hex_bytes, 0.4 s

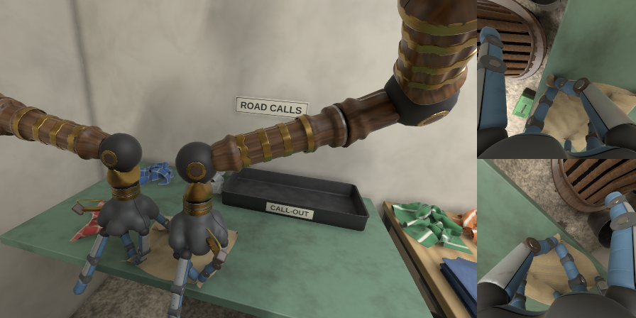R -68 459 421, 0 100 0, -97 0 26, 0, tips 0 -9 180, 116 0 177, 0 9 180, -116 0 177. L -238 466 474, 0 100 0, -79 0 62, 0, tips 0 9 179, 126 0 173, -1 -10 179, -129 0 171. Base. Camera 485, 2 36 93, 100 -6 0

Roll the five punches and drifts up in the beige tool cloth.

7A47E072E7FF7587F4FFF8008008008008008008008008008008008007948396FF7B77507BDFFF800800800800800800800800800800800800800800800
